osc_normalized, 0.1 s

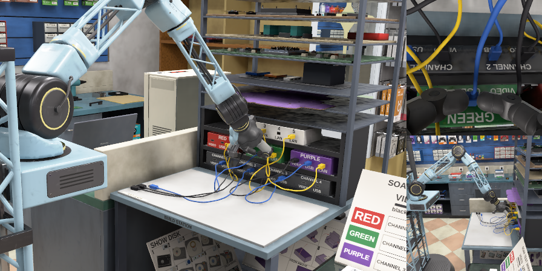R 918 25 126, 70 13 -70, -10 99 8, 8, tips 0 -18 158, 30 96 176, 0 13 160, -30 95 176. Base. Camera -443 -998 579, 71 67 -23, 69 -72 3

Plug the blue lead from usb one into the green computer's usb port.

[0.009, 0.003, 0.009, 0.001, -0.036, 0.000, 1.00, 0.000, 0.000, 0.000, 0.000, -0.006, -0.003, 0.000, 0.000, 0.000, 0.000, 0.000, 0.000, 0.000, 0.000, 0.000]
